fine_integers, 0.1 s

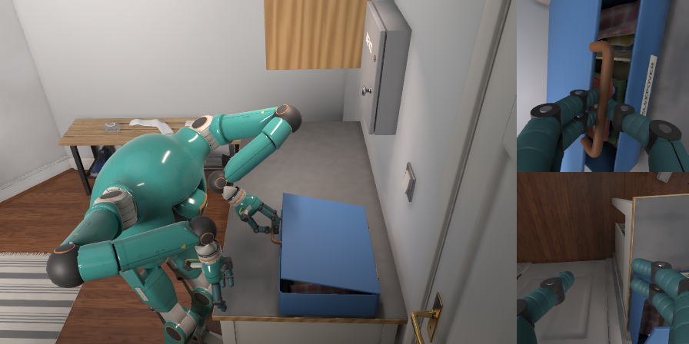R 442 -255 204, 13 6 -99, -43 90 0, 60, tips 0 -39 145, 12 38 146, -12 38 146. L 430 55 171, 71 16 -69, -61 -36 -71, 0, tips 0 6 143, 12 -5 146, -12 -4 144. Base. Camera 940 -883 1187, -41 69 -59, 88 48 -4
44206,-25528,20401,-6550,29271,487,5983,0,-3908,14521,1151,3785,14631,-1152,3785,14623,42978,5457,17106,-20829,13205,-7523,0,0,621,14304,1151,-507,14578,-1152,-364,14448,0,0,0

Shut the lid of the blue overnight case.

44190,-25523,20409,-6551,29270,488,6017,0,-3936,14523,1151,3822,14635,-1152,3763,14607,42794,5342,16214,-20752,13152,-7594,0,0,221,14204,1152,193,14278,-1151,-19,14274,-6,-1,0
